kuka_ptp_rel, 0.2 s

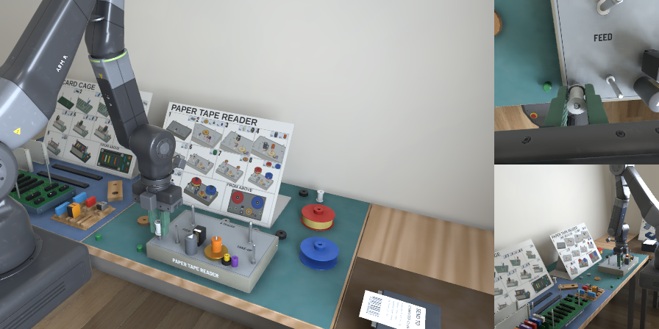R joints 12 50 116 1 14 -13, 375 -133 818, 0 0 -100, 1 -100 0, 20. Torso joints 510. Base. Camera -280 -650 1389, 82 36 -43, 42 -91 4

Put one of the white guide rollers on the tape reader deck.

PTP_REL {A1 -0.10, A2 0.87, A3 -0.07, A4 0.02, A5 -0.80, A6 0.08}
GRIP(0.0)
